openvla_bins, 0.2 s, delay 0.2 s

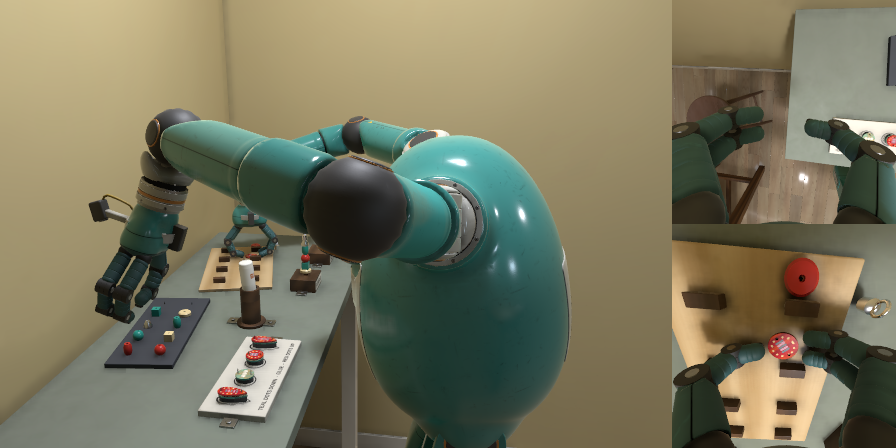R -223 86 1647, 0 96 30, 98 -7 20, 37, tips 0 -28 130, 12 26 131, -12 26 131. L -266 114 801, -32 93 20, 16 -15 98, 40, tips 0 29 129, 12 -28 131, -12 -28 131. Base. Camera 577, -1 -95 -30

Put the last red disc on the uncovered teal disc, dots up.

128 128 128 128 128 128 55 128 132 128 128 124 128 128 124 128 128 128 128 128 128 128 81 128 128 128 128 128 128 128 128 128 128 128 128
